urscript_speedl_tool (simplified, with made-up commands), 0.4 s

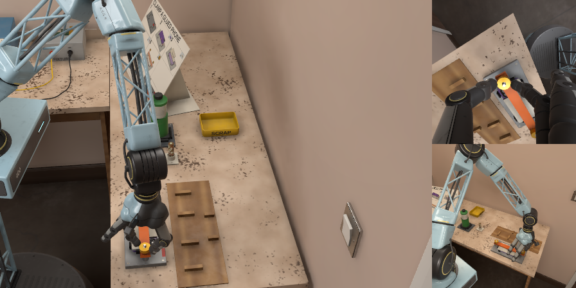R -145 1187 1012, -6 100 -1, -91 -5 40, 27, tips 0 -26 175, 30 103 174, 0 24 178, -30 100 175. Camera 2114, 2 64 77, 100 -4 0

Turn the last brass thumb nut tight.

speedl(in_tool([0.002, 0.001, 0.009, -0.01, -0.01, -1.75]), a=5)
rq_move(191)
set_thumb([0.000, -0.012, 0.001])
set_index([0.000, 0.033, -0.023])
set_middle([0.000, 0.012, 0.001])
set_ring([0.000, 0.041, -0.027])
